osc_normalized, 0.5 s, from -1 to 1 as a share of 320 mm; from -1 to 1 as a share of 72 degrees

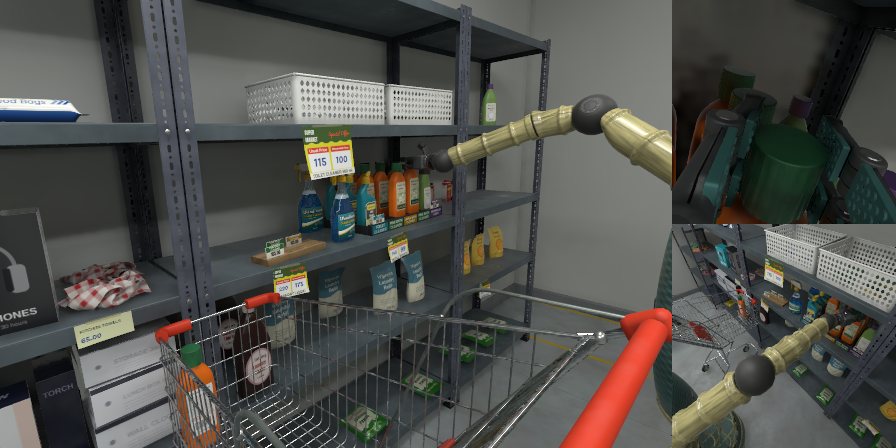R 1164 -195 619, 99 -16 -5, -16 -99 0, 39. Base. Camera -64 966 709, 83 -52 -21, -54 -84 -4

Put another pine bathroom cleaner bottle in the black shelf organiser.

[0.000, 0.000, -0.023, 0.000, 0.000, 0.000, 1.00, 0.000, 0.000, 0.000]
